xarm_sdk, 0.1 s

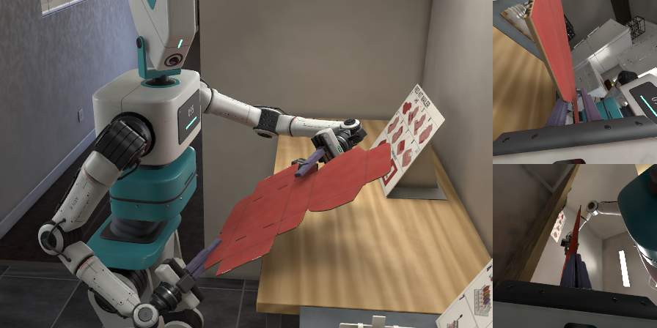R 249 -129 41, 51 76 40, -63 1 78, 3. L 448 28 175, -44 -86 -26, -52 1 86, 31. Base. Camera 572 -1452 830, -17 91 -38, 98 19 1
right.set_servo_cartesian([248.8, -128.5, 40.8, 62.6, 28.6, 132.2])
right.set_gripper_position(18)
left.set_servo_cartesian([447.5, 28.2, 174.6, 107.0, -26.5, -35.2])
left.set_gripper_position(207)
base.move(0.0, 0.0, 0.0)

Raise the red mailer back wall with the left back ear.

right.set_servo_cartesian([248.8, -128.5, 41.4, 62.3, 28.7, 132.0])
right.set_gripper_position(2)
left.set_servo_cartesian([447.0, 23.3, 173.8, 107.0, -26.6, -34.9])
left.set_gripper_position(183)
